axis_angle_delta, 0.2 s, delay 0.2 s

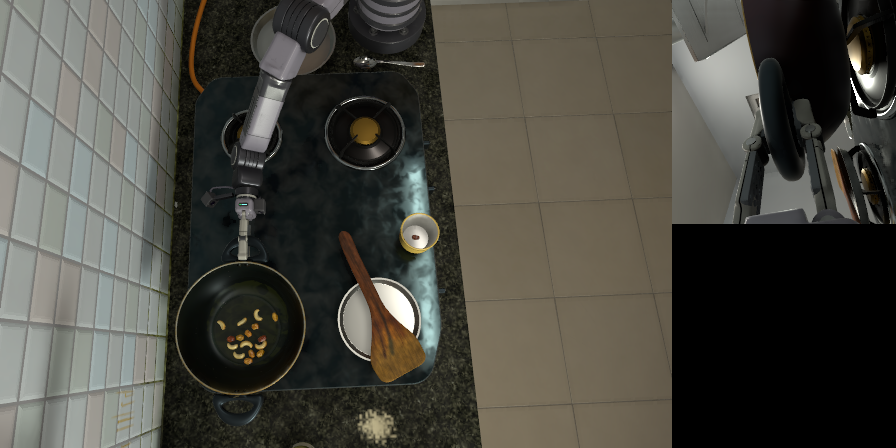R 713 229 190, 73 69 2, 1 1 -100, 15. Camera 734 486 1083, -20 -18 -96, -68 74 0

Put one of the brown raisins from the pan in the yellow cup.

position: 0.1 -0.1 3.0; rotation: 0.63 -0.78 -0.02 3.9; gripper: 0.0
